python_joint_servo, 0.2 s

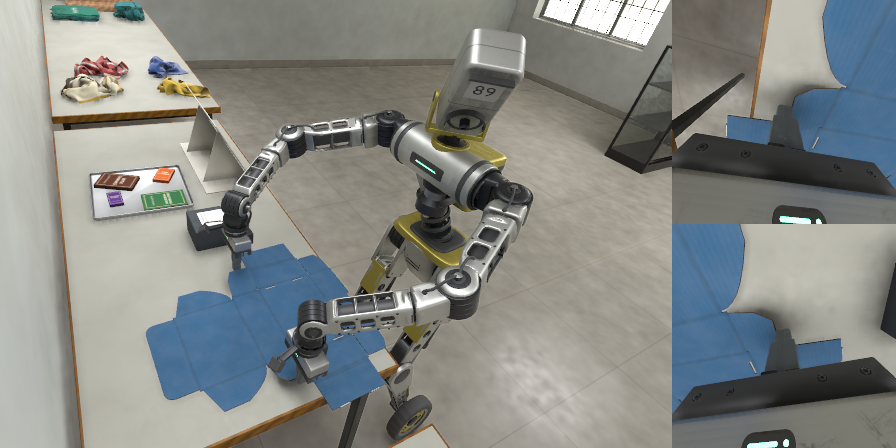R joints 74 33 -93 66 -95 73 -142, 542 -216 41, 1 5 -100, -7 -100 -5, 0. L joints 76 24 -94 55 -92 73 -152, 565 190 41, 0 -5 -100, -5 -100 5, 0. Torso joints 427. Base. Camera 921 636 892, -53 -62 -58, -82 56 14
right.servo_j([1.298, 0.569, -1.620, 1.145, -1.665, 1.268, -2.487])
right.gripper.move(0.000)
left.servo_j([1.321, 0.427, -1.649, 0.959, -1.613, 1.271, -2.654])
left.gripper.move(0.000)
torso.move(0.427)
base.move(0.000, 0.000, 0.000)

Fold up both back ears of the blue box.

right.servo_j([1.326, 0.561, -1.592, 1.177, -1.633, 1.291, -2.469])
left.servo_j([1.349, 0.426, -1.622, 1.002, -1.580, 1.299, -2.633])
